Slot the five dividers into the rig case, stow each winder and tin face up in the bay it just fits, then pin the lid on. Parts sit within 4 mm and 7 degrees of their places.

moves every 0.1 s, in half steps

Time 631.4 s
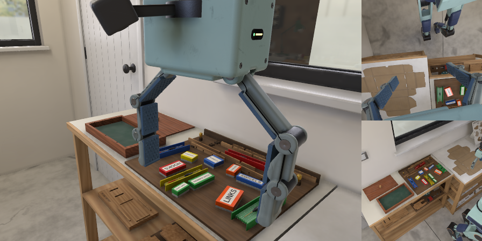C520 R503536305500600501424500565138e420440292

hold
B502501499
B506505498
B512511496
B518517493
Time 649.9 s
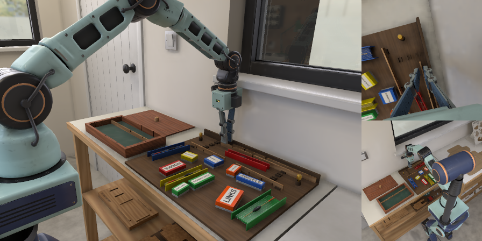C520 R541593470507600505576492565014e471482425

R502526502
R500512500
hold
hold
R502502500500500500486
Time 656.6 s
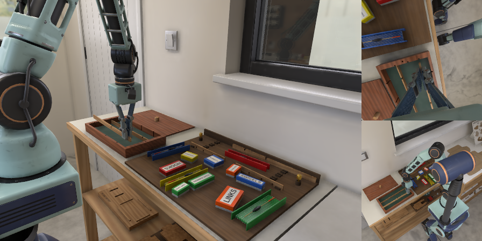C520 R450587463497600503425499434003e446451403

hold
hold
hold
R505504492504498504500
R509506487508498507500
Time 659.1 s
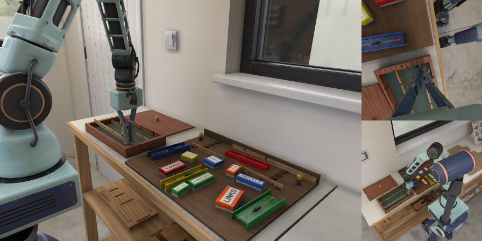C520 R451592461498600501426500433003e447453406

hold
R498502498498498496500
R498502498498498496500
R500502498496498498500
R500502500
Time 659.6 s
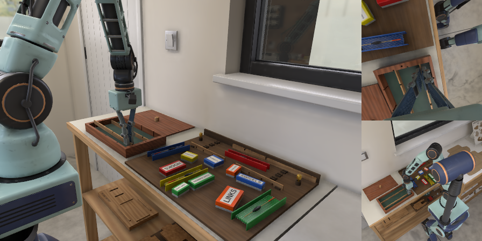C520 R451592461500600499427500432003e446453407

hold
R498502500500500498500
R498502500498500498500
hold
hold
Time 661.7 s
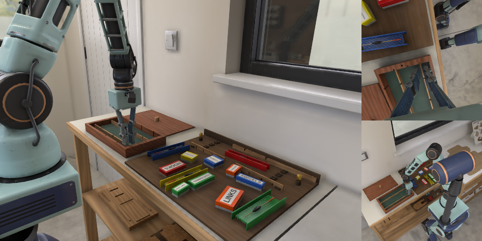C520 R451590461501600499426500432014e445452406

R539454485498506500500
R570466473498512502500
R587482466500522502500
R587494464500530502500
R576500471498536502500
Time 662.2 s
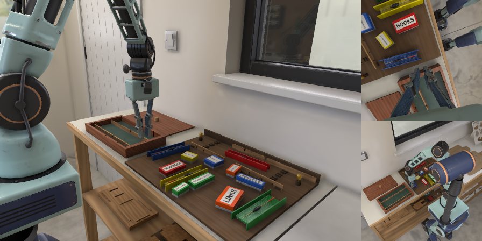C520 R469582454500600498417499445014e448449398

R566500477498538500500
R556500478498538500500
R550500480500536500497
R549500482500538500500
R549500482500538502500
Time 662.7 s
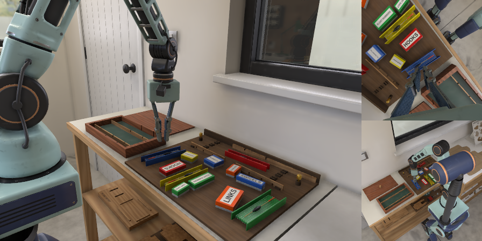C520 R483582449498600498403497474011e452451396

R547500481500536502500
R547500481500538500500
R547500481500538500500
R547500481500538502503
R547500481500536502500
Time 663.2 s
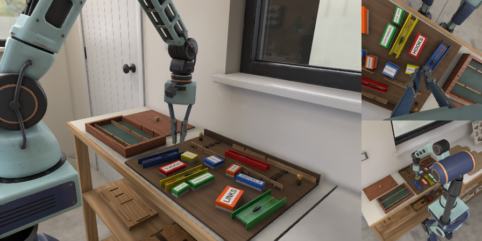C520 R497582443495600499401495513014e457453396

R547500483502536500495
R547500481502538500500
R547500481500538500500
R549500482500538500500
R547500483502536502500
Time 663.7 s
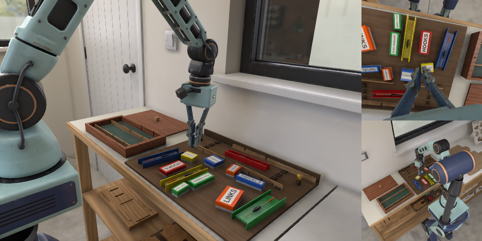C520 R509582439494600501410494543007e462455395

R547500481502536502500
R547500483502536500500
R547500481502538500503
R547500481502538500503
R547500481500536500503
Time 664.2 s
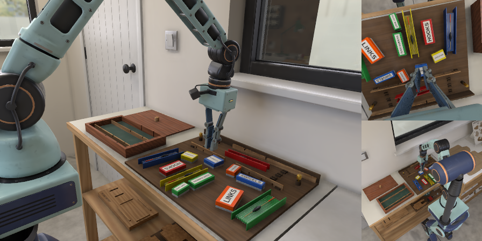C520 R524582433494600505434492574010e468459394

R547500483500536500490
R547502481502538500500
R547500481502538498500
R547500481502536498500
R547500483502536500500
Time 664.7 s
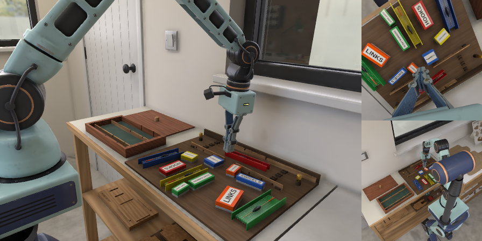C520 R537582429496600508463491593000e473463394

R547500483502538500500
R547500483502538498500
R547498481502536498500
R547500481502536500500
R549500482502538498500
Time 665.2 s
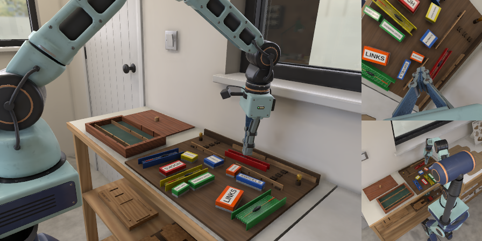C520 R550582424499599511498489599000e478467394

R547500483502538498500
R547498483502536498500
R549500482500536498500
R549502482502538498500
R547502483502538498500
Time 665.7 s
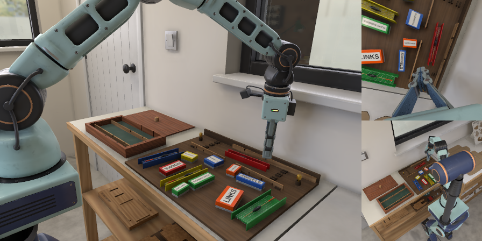C520 R563582419504599512533487594000e483473395

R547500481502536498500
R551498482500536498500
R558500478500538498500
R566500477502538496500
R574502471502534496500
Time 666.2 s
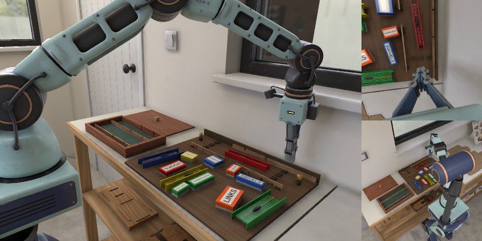C520 R578582413509599511563486576000e490482395

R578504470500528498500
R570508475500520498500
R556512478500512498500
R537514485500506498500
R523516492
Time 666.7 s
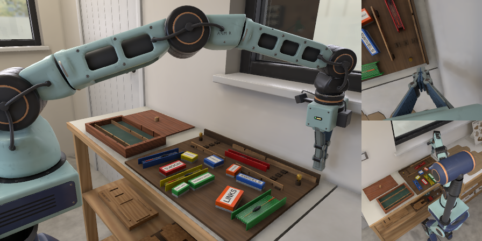C520 R595585406511599510575486565000e501501391

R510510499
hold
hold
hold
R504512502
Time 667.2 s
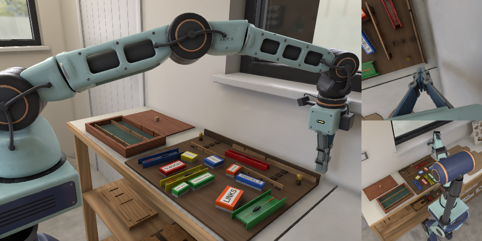C520 R596586406511599510575485565000e501503390

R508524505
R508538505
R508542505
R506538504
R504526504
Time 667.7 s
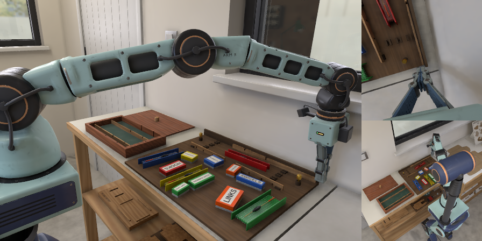C520 R597594407511599510575485565000e504511390

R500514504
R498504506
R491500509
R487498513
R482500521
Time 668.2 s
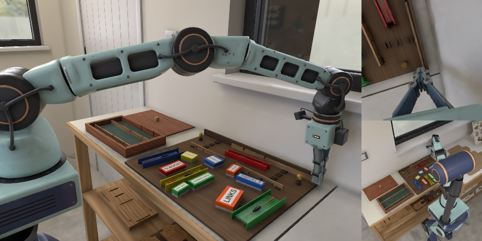C520 R596597409511599510575485565000e503509392

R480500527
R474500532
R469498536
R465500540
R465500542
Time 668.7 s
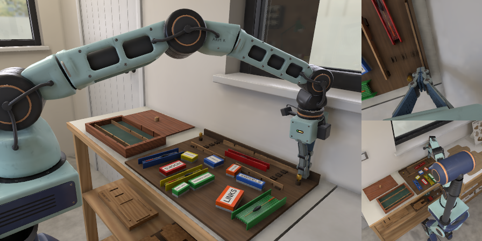C520 R589597418512599510575485565000e498500398

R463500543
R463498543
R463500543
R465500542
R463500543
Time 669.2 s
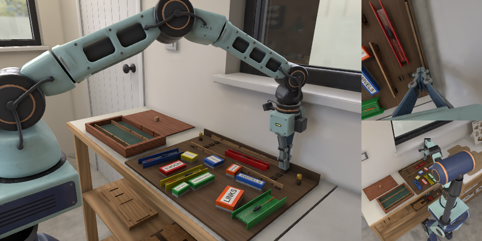C520 R579597430512599509575485565000e492492405

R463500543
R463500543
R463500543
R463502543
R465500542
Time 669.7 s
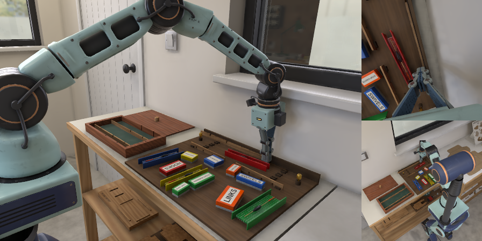C520 R568597441512599509575485565000e485488412

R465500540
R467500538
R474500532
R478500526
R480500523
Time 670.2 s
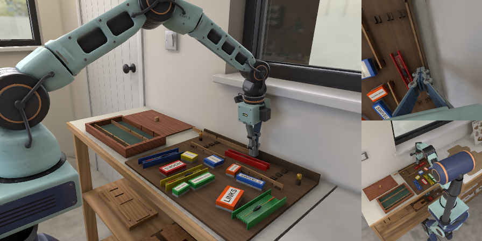C520 R561597451512599509575485565000e480485417

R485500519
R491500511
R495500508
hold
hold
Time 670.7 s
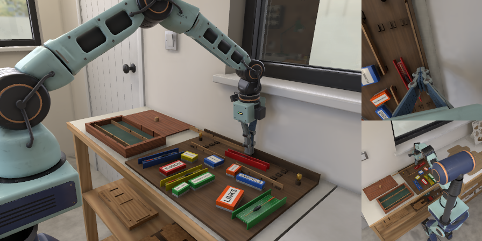C520 R558596454511599509575485565000e479484418

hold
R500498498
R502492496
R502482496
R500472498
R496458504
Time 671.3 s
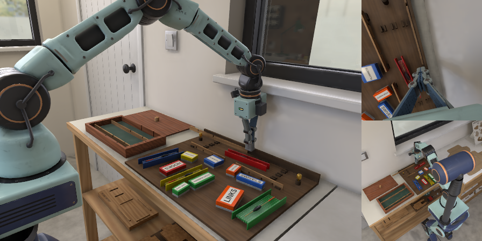C520 R558592453511599509575485565000e478483417

R489448511
R471452534
R452464557500500498510
R437482574502500498508
R432494579502500500510
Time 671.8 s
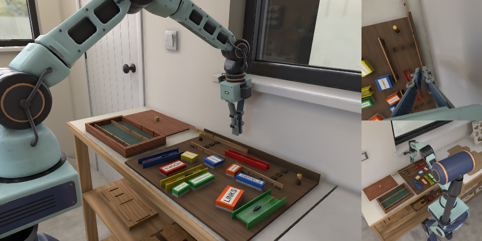C520 R547582467512599511575484564006e469476421

R432498581500500500500
R430500583500500498507
R430500583
R432500579
R436502576502500500500
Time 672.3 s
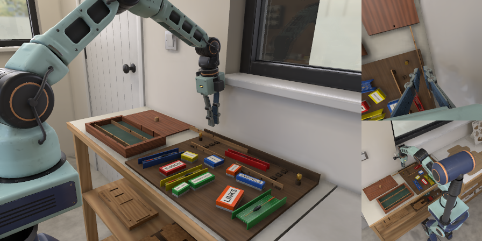C520 R528582489513599511575483564014e458476430

R441504570
R452510559502500498500
R460516547
R474518528
R487518515
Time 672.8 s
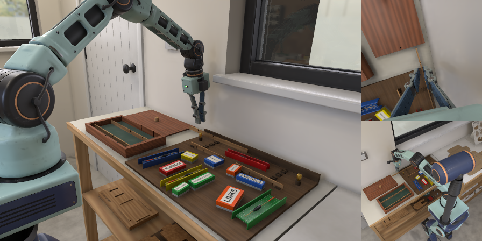C520 R518586501514598511574482564014e451479437

hold
hold
R500500500
hold
R500502500
R502510502
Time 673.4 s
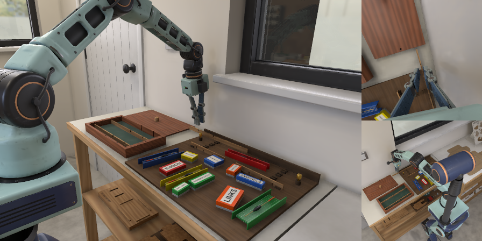C520 R517587502514598512574482564014e451480437

R504522504
R506534504
R506538504
R504534504
R502524504
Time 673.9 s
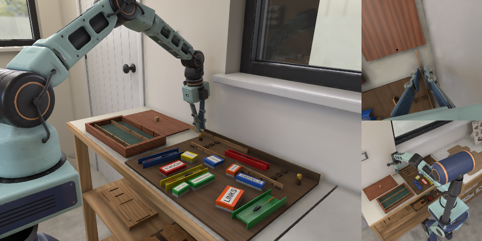C520 R518595503514598512574482564014e453485440

R500512502
hold
R500500500
R500500500500500500486
hold
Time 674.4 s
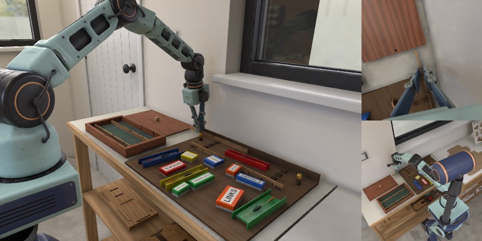C520 R518597503514598512575482564009e454486440

hold
hold
hold
hold
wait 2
R502486502
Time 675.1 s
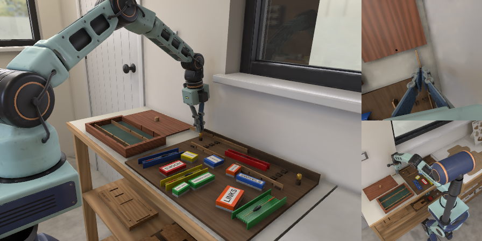C520 R518597503514598511575482564003e454486440

R502470500
R498452498
R488444495500496500500
R465448481498484502500
R446458470498470502500
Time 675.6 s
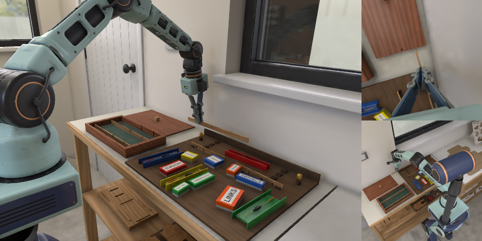C520 R515585502513598512571482568003e450478436

R440472466498464502500
R444484468496462502500
R450494470496462502500
R452496470496462502500
R454498471496462502500
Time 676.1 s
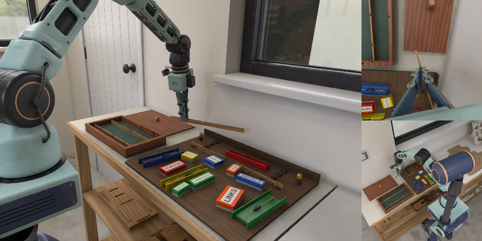C520 R500580493508599514543484589003e445465426

R454498471496462502500
R454500473496462502500
R454500473498462502500
R456500473498464502500
R458500473496464500500
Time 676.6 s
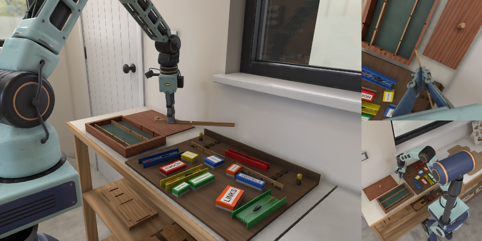C520 R487580485502599514509486599003e444458418

R460500475496462500500
R463500479496462500500
R465500481498462500500
R465502481498462500500
R469500484496462500500
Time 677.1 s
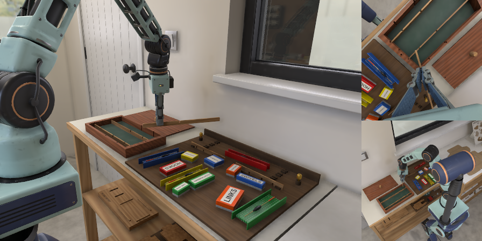C520 R478580480499599512476488596003e442455413

R475500490496464500500
R480500495498462500500
R484500497498462500500
R486500499498462500500
R486500499498462498500
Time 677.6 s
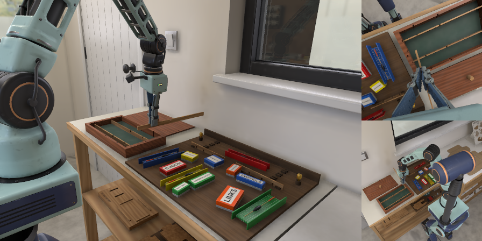C520 R472580478496600509441490580003e443454412

R486500499498462498500
R486500499498464498500
R486500499498464498500
R486500499500462498500
R486500499500462498500
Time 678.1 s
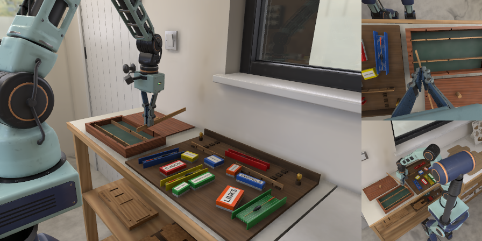C520 R468580478495600506416493554003e444454411

R486500499498462498500
R486500499498462498500
R486500499500462498500
R486500497500462498500
R486500499500462498500
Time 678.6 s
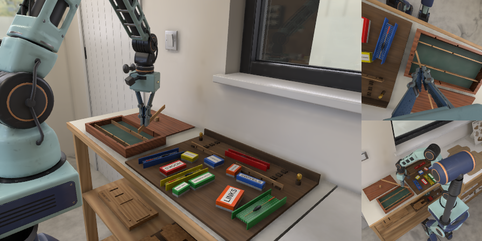C520 R464580477496600504402495521003e444454410

R486500499500464498500
R486500499500464498500
R486500499500462498500
R486500499500462498500
R486500499500464498500
